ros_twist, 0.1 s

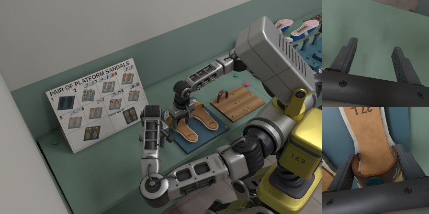R 438 68 55, 0 0 -100, 21 98 0, 62. L 400 280 100, 0 0 -100, 18 98 0, 56. Base. Camera -143 780 1060, 51 -51 -70, -72 -69 -3

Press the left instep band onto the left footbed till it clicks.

right_twist: {linear: {x: -0.002, y: 0.002, z: -0.056}, angular: {x: 0.00, y: 0.00, z: 0.00}}
right_gripper: {position: 0.053}
left_twist: {linear: {x: 0.000, y: 0.000, z: 0.000}, angular: {x: 0.00, y: 0.00, z: 0.00}}
left_gripper: {position: 0.056}
cmd_vel: {linear: {x: 0.000, y: 0.000}, angular: {z: 0.00}}
